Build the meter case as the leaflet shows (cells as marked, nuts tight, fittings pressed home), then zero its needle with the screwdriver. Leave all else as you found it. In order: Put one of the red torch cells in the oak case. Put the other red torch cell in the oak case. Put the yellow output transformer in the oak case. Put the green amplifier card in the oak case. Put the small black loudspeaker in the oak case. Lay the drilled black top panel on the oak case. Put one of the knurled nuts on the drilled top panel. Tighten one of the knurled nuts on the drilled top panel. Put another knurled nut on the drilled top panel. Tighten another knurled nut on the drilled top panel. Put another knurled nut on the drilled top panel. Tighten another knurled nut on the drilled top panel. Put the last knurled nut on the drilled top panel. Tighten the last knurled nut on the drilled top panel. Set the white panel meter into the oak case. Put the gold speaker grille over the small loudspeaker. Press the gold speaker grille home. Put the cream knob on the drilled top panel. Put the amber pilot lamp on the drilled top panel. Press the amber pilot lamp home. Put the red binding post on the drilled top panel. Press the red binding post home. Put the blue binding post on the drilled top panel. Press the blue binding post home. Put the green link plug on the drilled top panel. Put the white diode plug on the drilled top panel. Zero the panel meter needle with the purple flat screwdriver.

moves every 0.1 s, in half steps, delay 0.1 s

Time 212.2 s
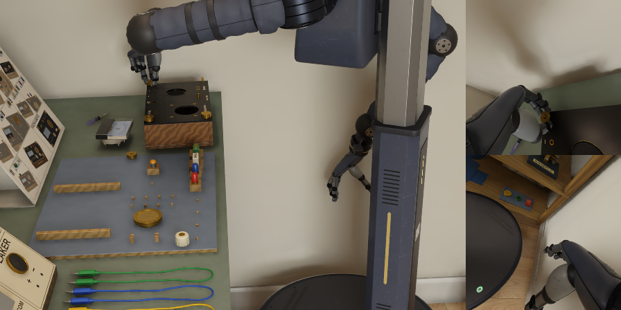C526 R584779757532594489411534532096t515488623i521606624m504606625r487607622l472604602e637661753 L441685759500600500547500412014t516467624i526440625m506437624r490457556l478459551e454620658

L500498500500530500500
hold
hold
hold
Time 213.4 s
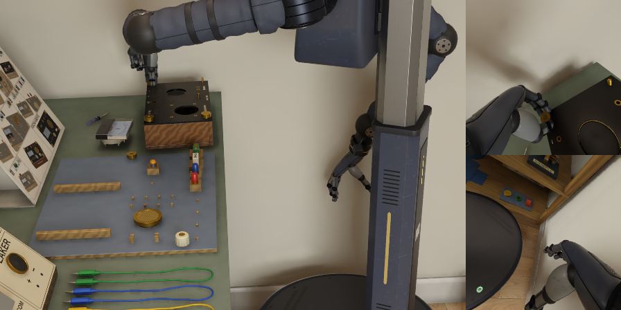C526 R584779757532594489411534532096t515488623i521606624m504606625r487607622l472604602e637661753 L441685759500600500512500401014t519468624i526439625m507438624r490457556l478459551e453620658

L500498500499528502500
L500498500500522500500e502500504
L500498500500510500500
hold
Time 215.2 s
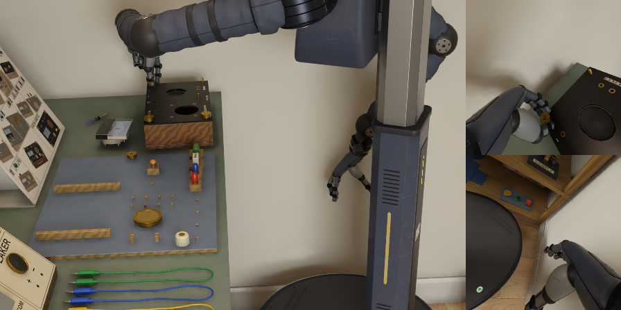C526 R584779757532594489411533532096t515488623i521606624m504606625r487607622l472604602e637661753 L441684759500600500483500401018t519470624i526439625m505436625r490457556l478459551e455622661

Lt497506500i500491500m500494500r500502504l500500503
Lt496506500i498492500m501496500l500501503
Lt497504500i498495500r500502507l501502506
Ll500501504
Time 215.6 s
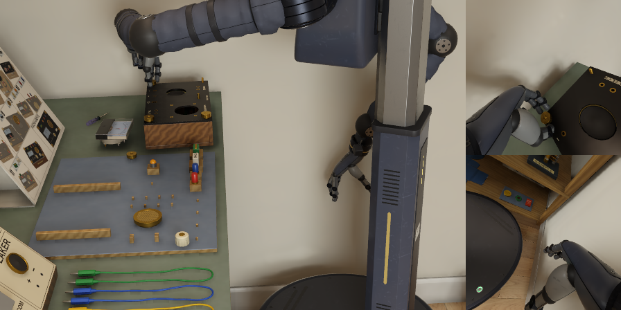C526 R584779757532594489411534532096t515488623i521606624m504606625r487607622l472604602e637661753 L441684759500600500483500401030t516476624i525430625m506431625r490459559l478459553e455622661

L500500500500496500500l500500503
L500500500500474500500r500500502l500500502
L501500498500448500500r500500502
L502500497500434500500r500500502e496496479
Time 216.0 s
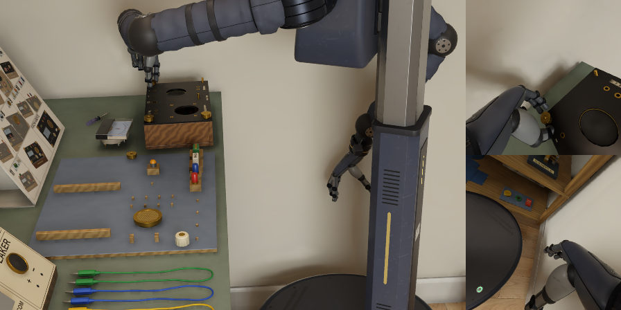C526 R584779757532594489411534532096t515488623i521606624m504606625r487607622l472604602e637661753 L441685759500600500496500400032t516477624i524430625m506430625r490459564l478460558e454622660

L501500498500430500500l500500501e504524485
L500498503500440500500r500501501
L499498502502468501500
Ll501500501
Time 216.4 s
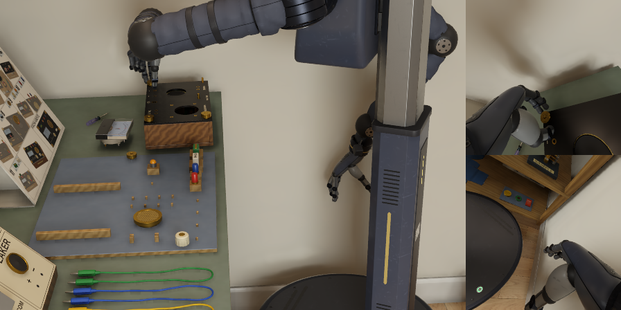C526 R584779757532594489411534532096t515488623i521606624m504606625r487607622l472604602e637661753 L441684759500600500540500409032t515477624i524430625m506430625r490460566l478460559e454623657

hold
hold
hold
Lt500498500i500503500m500503500
Lt500490500i500511500m500511500
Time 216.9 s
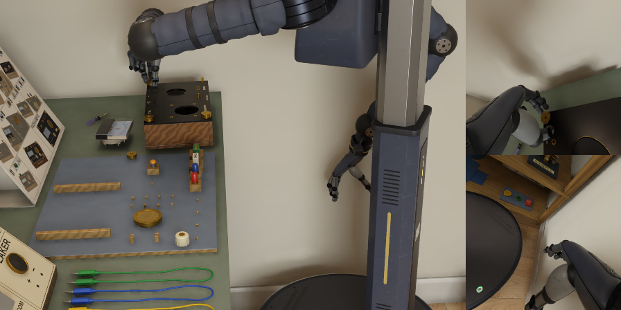C526 R584779757532594489411534532096t515488623i521606624m504606625r487607622l472604602e637661753 L441684759500600500541500409031t515477624i524430625m506430625r490460566l479460559e454623657

Lt499489500i500511500m500512500
Lt499490500i500511500m500507500
Lt500500499i499501499m500501499
Lt501492497i498504498m500504497r500499498l500500498
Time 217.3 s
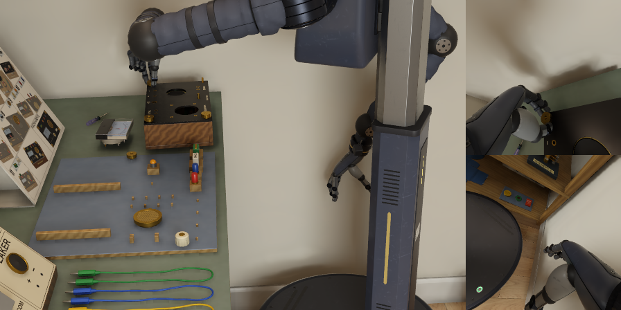C526 R584779757532594489411534532096t515488623i521606624m504606625r487607622l472604602e637661753 L441684759500600500541501409018t515471625i525438626m506437626r490460566l479460559e454623657

Lt502484494i498507496m500508495r500500497
Lt502483495i498509497m499509496l500500497
Lt502483495i498511497m499510496r500500497
Lr500500497l501500498
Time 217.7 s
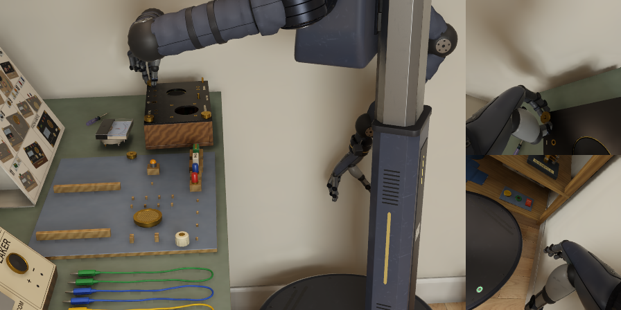C526 R584779757532594489411534532096t515488623i521606624m504606625r487607622l472604602e637661753 L441684759500600500540500409016t515469624i524437625m506438625r490460563l479460557e454624657

Lr500500497l501499498
Lm500510496r500500497l501499498
hold
L498500499500502500500t503480493i498512496m500511496r500499497l500500498
L501500498498518499500t504471488i497516494m500515493l500500498
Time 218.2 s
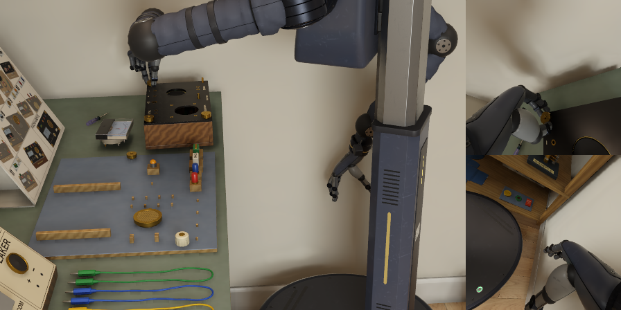C526 R584779757532594489411534532096t515488623i521606624m504606625r487607622l472604602e637661753 L441684759500600500540500408016t515469624i524438626m506438625r491460559l479459554e454624657

L501500498498536499500t504470487i497517493m500516493
L500500500500530500500t504470487i497518493m500517492r499499499l500499498
Lt502470487r499499499
hold
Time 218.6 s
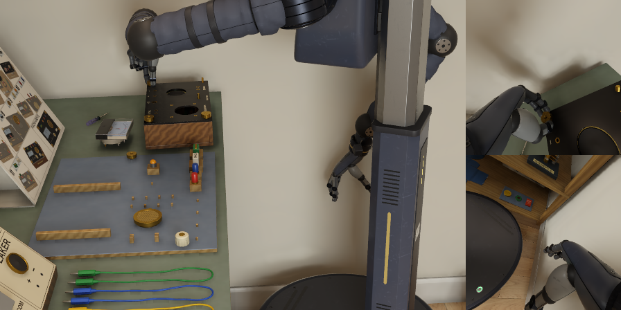C526 R584779757532594489411534532096t515488623i521606624m504606625r487607622l472604602e637661753 L441684759500600500523500403015t518468624i524438625m507439625r490459557l479459552e454623657

hold
L503500500500522500500t499470487m498515493r500498499
L504500498500540500500
L506498499501532498500
